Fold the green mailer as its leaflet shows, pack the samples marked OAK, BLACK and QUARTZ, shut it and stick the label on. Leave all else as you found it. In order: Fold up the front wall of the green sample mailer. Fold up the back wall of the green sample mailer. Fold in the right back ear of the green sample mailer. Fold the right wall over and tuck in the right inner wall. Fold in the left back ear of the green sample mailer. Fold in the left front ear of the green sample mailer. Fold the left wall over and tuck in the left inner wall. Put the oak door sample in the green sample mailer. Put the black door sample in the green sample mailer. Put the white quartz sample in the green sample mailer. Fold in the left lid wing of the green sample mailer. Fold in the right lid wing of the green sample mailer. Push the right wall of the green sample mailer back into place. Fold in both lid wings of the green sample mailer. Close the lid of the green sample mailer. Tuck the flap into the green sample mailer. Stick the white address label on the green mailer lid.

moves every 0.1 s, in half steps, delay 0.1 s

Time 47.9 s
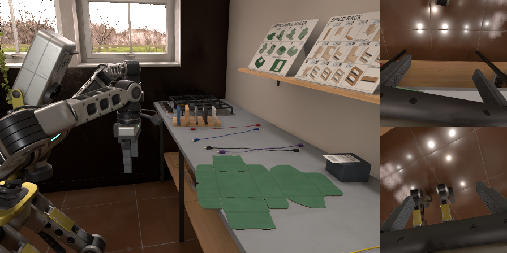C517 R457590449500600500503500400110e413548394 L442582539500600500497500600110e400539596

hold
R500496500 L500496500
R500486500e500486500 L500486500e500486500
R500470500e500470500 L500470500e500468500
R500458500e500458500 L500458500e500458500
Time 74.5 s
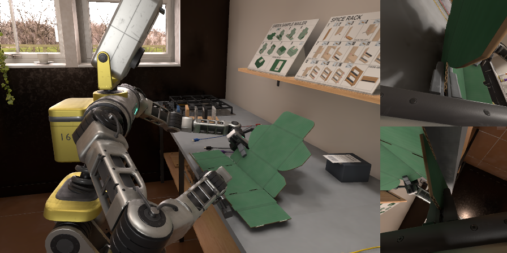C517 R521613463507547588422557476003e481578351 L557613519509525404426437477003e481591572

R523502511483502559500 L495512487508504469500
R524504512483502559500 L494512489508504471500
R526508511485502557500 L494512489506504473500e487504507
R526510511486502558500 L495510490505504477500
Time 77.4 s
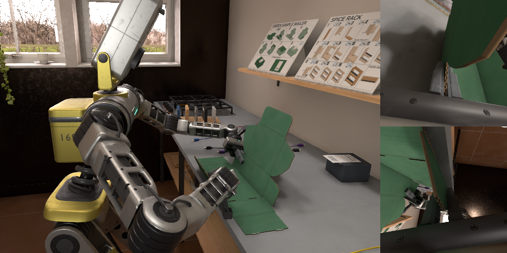C517 R523617463500554584410536477013e487579355 L555618516514529405408469477003e476595573

R523508434449506485497
R534504441433488481500e543448516
R537500463427464481500e581454557
R536496488433442478500
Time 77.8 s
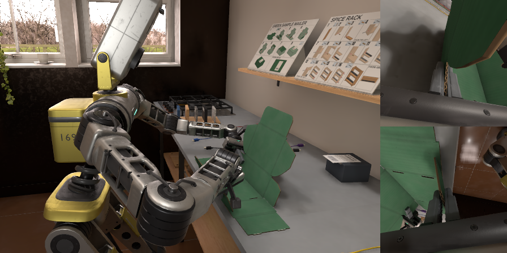C517 R528618452505582557416534458007e491570355 L556617516514529405408469477003e476595573

R533492506443426476500
R529492519453418475500
R523494528460414473500
R517496532465412473500e545472578
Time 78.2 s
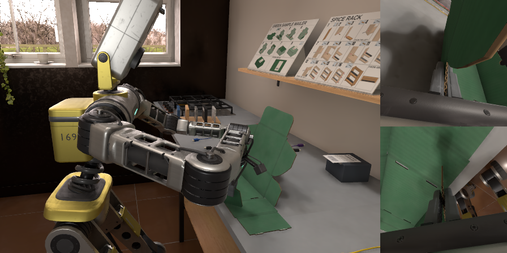C517 R535617454501598520459519411007e509563372 L556618516515528405408469476003e476595573

R511496535471412475500e535470571
R504498537477410478500e524474556
R495500537481408479500
R487502534481406482500
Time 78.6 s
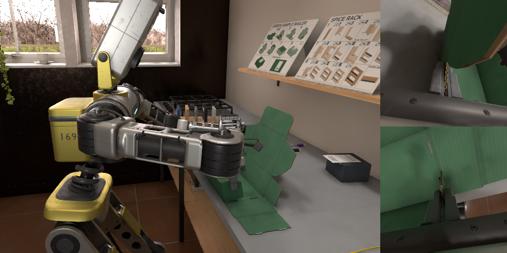C517 R537616461512599503527500404007e516557388 L556618516515528405408469477003e476594573

R480504533481404485500
R474506531484404488500
R475504523486414492500e506488517
R483502512491448495500e502488510
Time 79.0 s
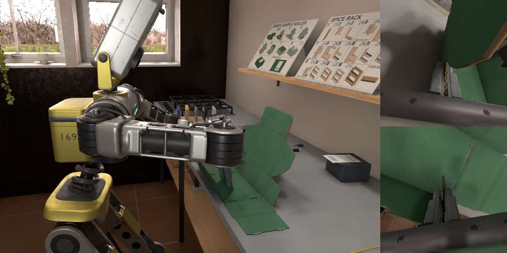C517 R532617468521598502582483446007e519555395 L555618516514529405408469477003e476595573

R496500502500492497503
R510492487511544502500
R518482475521582504505
R515474467528596502500
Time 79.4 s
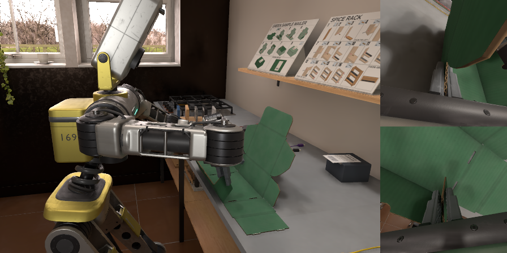C517 R532616467522597503577484439016e519554395 L555618516514529405408469477003e476595573

R506466464531594499503e484496447
R502456460537586499500
R509456459544568500494
R545484460553534508500
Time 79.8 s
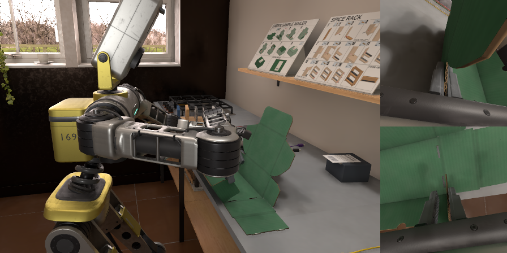C517 R534607459527595512522506403017e515554383 L555618516514529405408469477003e476594573

R585510465560504515495
R606520466564488516500
R609518466564486514494
R605516470558488511500
